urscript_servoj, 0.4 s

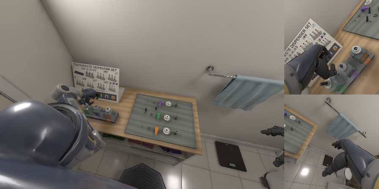R joints 50 34 -13 117 35 -115 -17, 411 -360 335, 0 0 -100, 100 9 0, 96, tips 15 -12 123, 21 106 124, 4 106 125, -13 107 122, -28 104 102. L joints 64 24 2 84 36 -94 -66, 355 530 161, 4 0 -100, -99 12 -4, 12, tips 18 -28 106, 17 -67 108, 6 -43 74, -10 -40 65, -21 -40 58. Torso joints 714. Base. Head 26 50. Camera 102 34 770, 58 28 -77, 44 -90 0
servoj([0.8754, 0.5932, -0.2329, 2.0418, 0.6095, -2.0098, -0.2975]) # right
rq_move(0) # right
set_thumb([0.015, -0.012, 0.123]) # right
set_index([0.021, 0.106, 0.124]) # right
set_middle([0.004, 0.106, 0.125]) # right
set_ring([-0.013, 0.107, 0.122]) # right
set_little([-0.028, 0.104, 0.102]) # right
servoj([1.1245, 0.4171, 0.0382, 1.4741, 0.6358, -1.6445, -1.1570]) # left
rq_move(222) # left
set_thumb([0.018, -0.028, 0.106]) # left
set_index([0.017, -0.067, 0.108]) # left
set_middle([0.006, -0.043, 0.074]) # left
set_ring([-0.010, -0.040, 0.065]) # left
set_little([-0.021, -0.040, 0.058]) # left
set_torso([0.714])
set_base([0.000, 0.000, 0.0000])
set_head([0.4553, 0.8741])

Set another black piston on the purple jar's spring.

servoj([0.8760, 0.5929, -0.2322, 2.0420, 0.6104, -2.0101, -0.2979]) # right
servoj([0.9568, 0.3391, -0.0688, 1.5131, 0.6740, -1.6428, -1.2121]) # left
set_thumb([0.017, -0.028, 0.107]) # left
set_ring([-0.010, -0.040, 0.066]) # left
set_little([-0.021, -0.039, 0.059]) # left
set_base([0.000, 0.000, 0.0003])
